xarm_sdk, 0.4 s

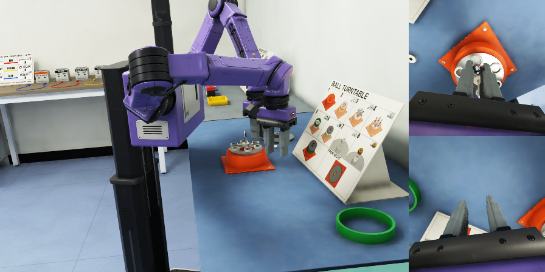R 441 -261 1011, 0 0 -100, -89 46 0, 34. L 354 5 972, 0 0 -100, -49 -87 0, 16. Base. Camera 533 -1302 1385, -26 92 -30, 97 25 -7
right.set_servo_cartesian([441.0, -261.1, 1011.3, 179.8, -0.1, -117.7])
right.set_gripper_position(309)
left.set_servo_cartesian([354.4, 4.5, 971.5, -180.0, 0.2, -29.7])
left.set_gripper_position(149)
base.move(0.0, 0.0, 0.0)

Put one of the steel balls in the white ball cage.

right.set_servo_cartesian([440.8, -260.8, 1011.4, 179.8, 0.0, -117.7])
left.set_servo_cartesian([353.6, 4.5, 966.7, -179.8, -0.1, -29.7])
left.set_gripper_position(0)
base.move(0.1, 0.0, 0.0)
